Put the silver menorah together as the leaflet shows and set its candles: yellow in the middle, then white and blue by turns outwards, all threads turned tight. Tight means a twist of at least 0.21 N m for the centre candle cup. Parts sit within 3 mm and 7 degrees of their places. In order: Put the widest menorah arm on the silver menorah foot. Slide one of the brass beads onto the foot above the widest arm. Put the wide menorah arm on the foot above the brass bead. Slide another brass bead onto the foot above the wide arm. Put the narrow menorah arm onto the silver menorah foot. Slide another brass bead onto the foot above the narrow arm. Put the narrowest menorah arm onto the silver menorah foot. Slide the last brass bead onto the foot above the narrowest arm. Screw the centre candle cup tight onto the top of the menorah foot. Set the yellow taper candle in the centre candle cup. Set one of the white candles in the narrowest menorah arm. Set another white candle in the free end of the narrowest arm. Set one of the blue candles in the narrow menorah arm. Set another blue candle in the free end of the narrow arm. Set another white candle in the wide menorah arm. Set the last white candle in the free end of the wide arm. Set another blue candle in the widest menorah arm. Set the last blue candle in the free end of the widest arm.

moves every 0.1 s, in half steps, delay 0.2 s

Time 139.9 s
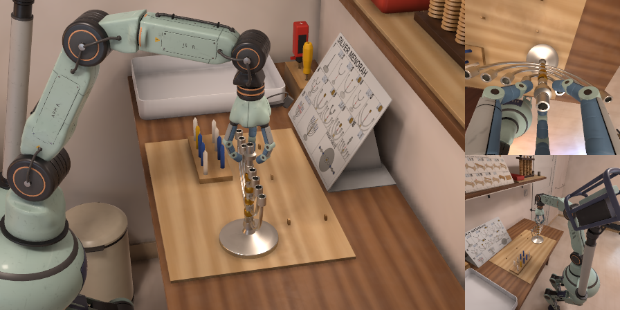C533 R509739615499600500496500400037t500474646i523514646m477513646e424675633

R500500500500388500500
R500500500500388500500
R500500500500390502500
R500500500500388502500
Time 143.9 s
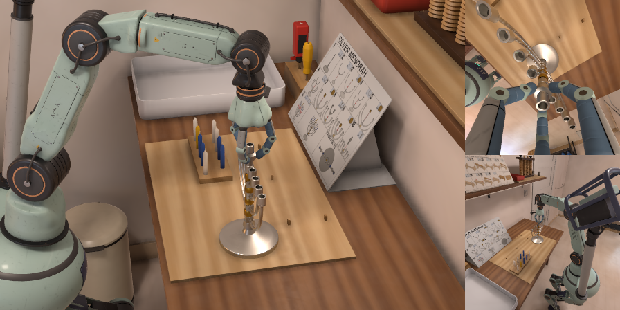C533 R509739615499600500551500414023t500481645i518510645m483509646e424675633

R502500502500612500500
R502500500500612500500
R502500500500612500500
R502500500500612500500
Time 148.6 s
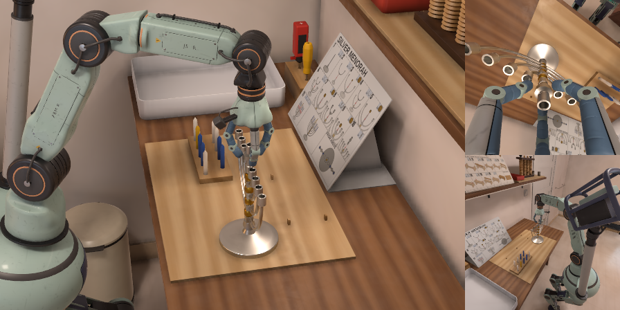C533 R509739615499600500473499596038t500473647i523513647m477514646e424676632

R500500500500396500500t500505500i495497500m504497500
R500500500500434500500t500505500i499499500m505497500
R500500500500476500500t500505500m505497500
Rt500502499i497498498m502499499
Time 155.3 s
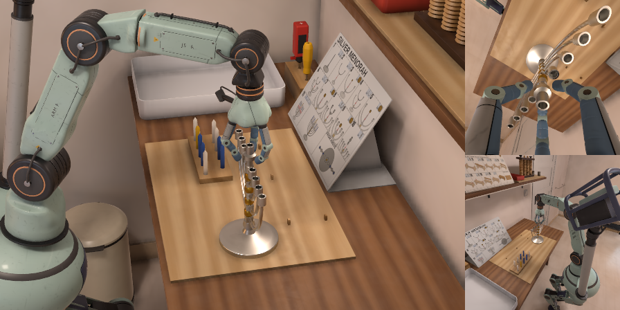C533 R509739615500600500593500537038t500473646i523514647m477513647e423675633

R500500500498388500500
R502500500500388500500
R502500500500390500500
R500500500500390500500
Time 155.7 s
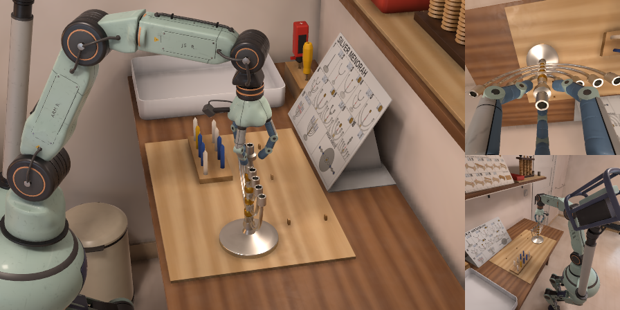C533 R509739615500600500535500594038t500473646i523514647m477513647e424675633

R500500500500386500500
R500500500500388500500t500505500i496497500m504498500
R500500500500388500500
R500498500500396500500t500505500i495497500m504498500
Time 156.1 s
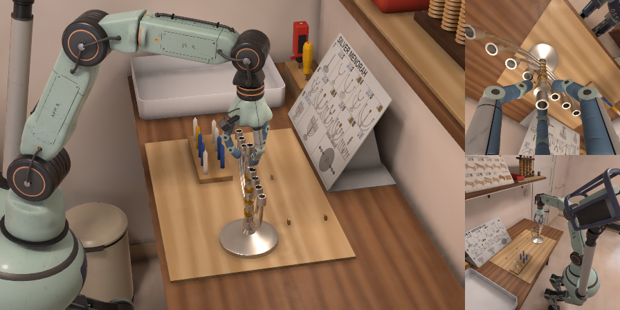C533 R509739615499600500454500589038t500473646i523514647m477513647e424675632

R500500500500432500500t500505500i495497500m504497500
R500500500t500499500i495497500m504497500
Rt500501499i498498499m502499499
Rt500511495i486492492m514493493
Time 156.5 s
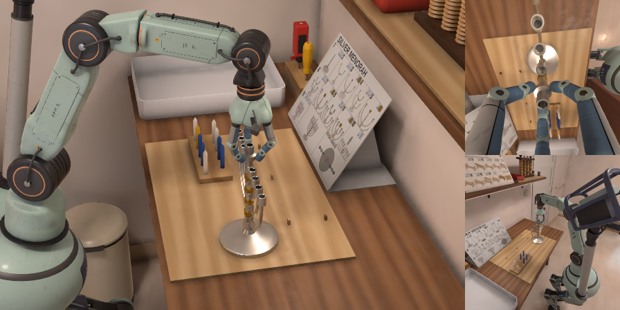C533 R509738615499600500408499539028t500479647i519511647m481511647e424675632

R500502500500508500500t500522489i475485483m525487484
R500500500500546500500t500527485i468481476m531483477
R500500500500588500500t500525486
R500498500500608500500m530483479
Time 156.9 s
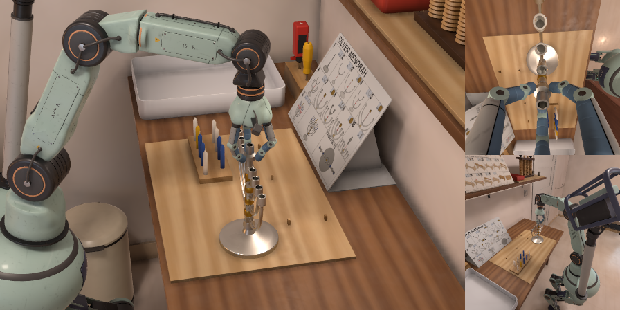C533 R509739615499600500408499539024t500480646i517510646m482510646e424675632

R500498500500610500500
R498498500500612500500
R498498500500614500500
R498498500500612500500
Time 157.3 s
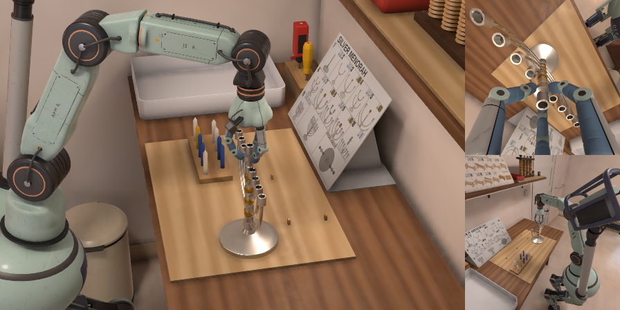C533 R509739615499600500457500590023t500481646i517510646m483510646e424675632

R498498500500614500500
R498498500500612500500
R498498500500612500500
R498498502500612500500
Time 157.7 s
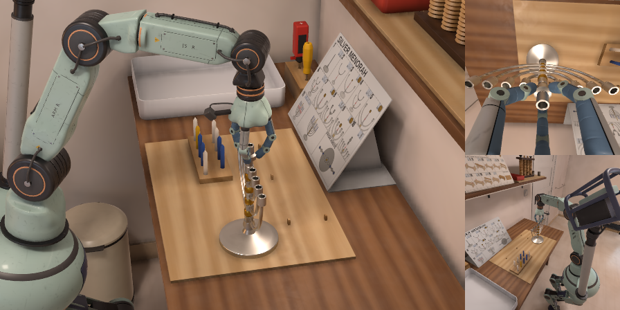C533 R509739615499600500539500592023t500481646i517510646m483510646e424675633

R498498502500610500500
R498498502500612500500
R500500502500612500500
R500500502500612500500
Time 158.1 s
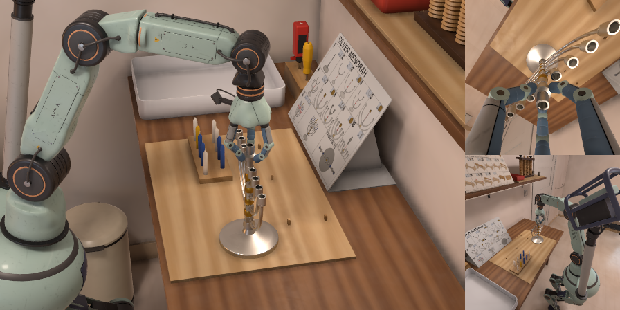C533 R509739615499600500594501533023t500481646i517510646m483510646e424675633

R500498502500612500500
R500498502500612500500
R500500502500614500500
R500500502500612500500
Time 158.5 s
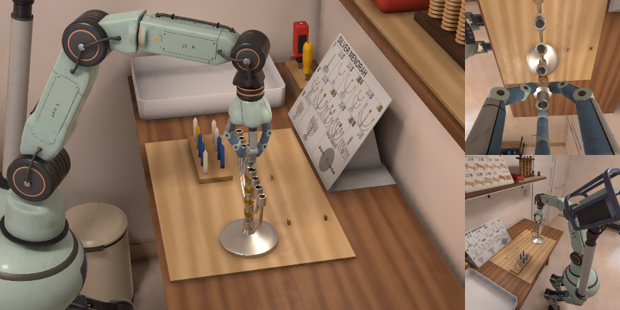C533 R509739615499600500588501452023t500481646i517510646m483510646e424675633

R500498502500612500500
R500500502500612500500
R500500502500614500500
R500498500500610500500
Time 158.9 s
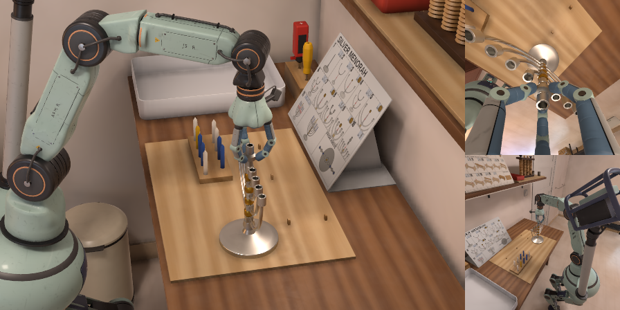C533 R509739615499600500523500403023t500481646i517510646m483510646e424675632

R500500500500610500500
R500500500500612500500
R500500500500612500500
R500500500500614500500
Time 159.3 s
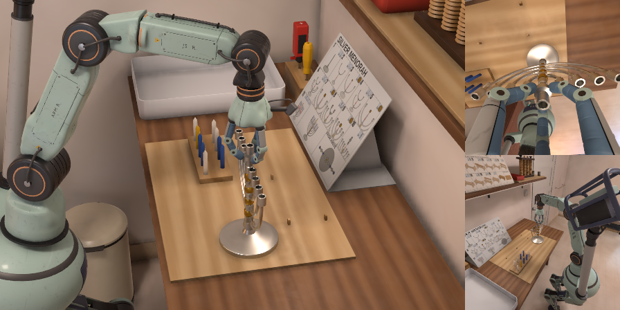C533 R509739615499600500452500413023t500481646i517510646m483510646e424675632

R500500500500604500500
R500500500500566500500
R500500500500524500500
hold
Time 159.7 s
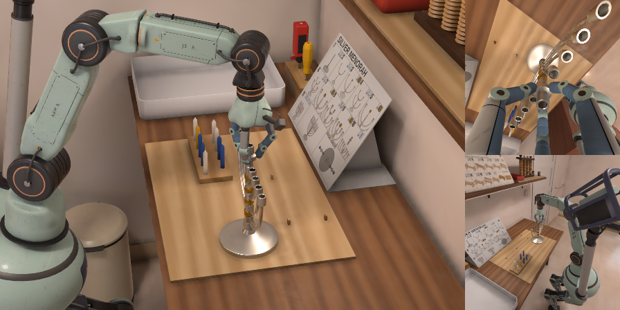C533 R509739615500600500401500486023t500481646i517510646m483510646e424675633

hold
Rt500519491i475485484m523486486
Rt500507497i491494496m508495496
Rt500499500i501500500m499501500
Rt500497500i502501500m498502500
R500500500t500496500i504502500m497502500
hold
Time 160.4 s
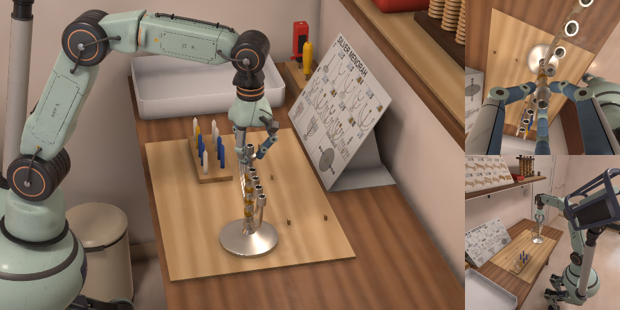C533 R509739615500600500400500496027t500479646i519511647m482511646e424675633

Ri503502500m498501500
Rt500498500m498501500
R500500500500492500500m498501500
R500500500500454500500
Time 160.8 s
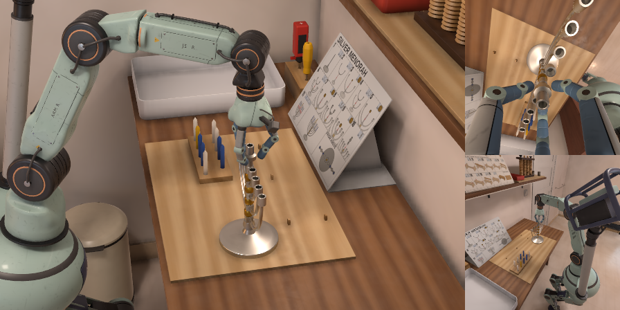C533 R509739615500600500400500496034t500476646i522513647m479513646e424675633

R500500500500412500500t500499501
R500500500500392500500
R500500500500388500500t500499500
R500500500500388500500
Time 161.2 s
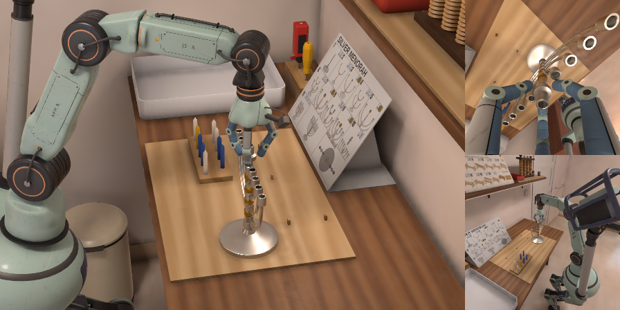C533 R509739615499600500411500454037t500474647i523513647m477513646e424675632

R500500500500388500500
R500500500500388500500
R500500500500388500500
R500500500500388500500
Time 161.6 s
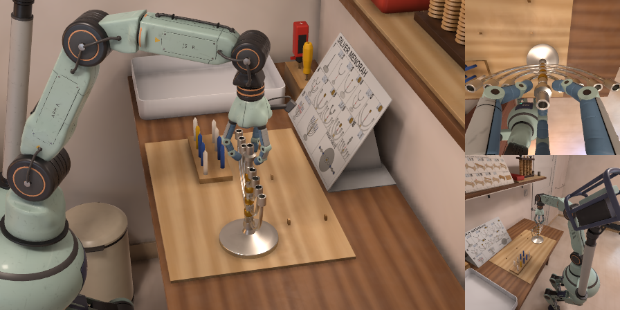C533 R509739615499600500474500403037t500473646i523513647m477513646e424675632

R500498500500390500500
R500498500500388500500
R500500500500388500500
R500500500500388500500
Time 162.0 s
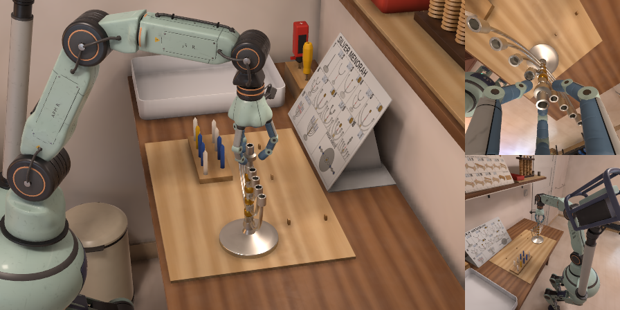C533 R509739615499600500555500416038t500473646i523513647m477513646e424675633

R500500500500388500500
R500500500500386500500
R500500498500388500500
R500500498500388500500
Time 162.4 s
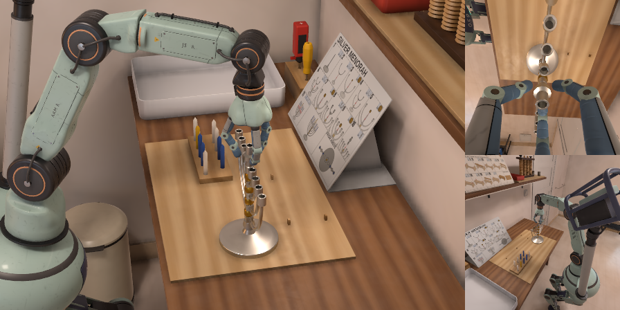C533 R509739615500600500599500485038t500473646i523513647m477513646e424675633

R500500500500390500500
R500500500500388500500
R500500500500386500500
R500500500500388500500
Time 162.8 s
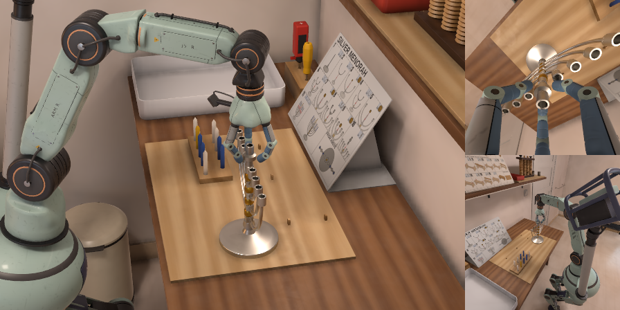C533 R509739615500600500578500563038t500473646i523513647m477513646e424675632

R500500500500388500500
R500500500498388500500
R500500500498388500500
R500500502500388500500
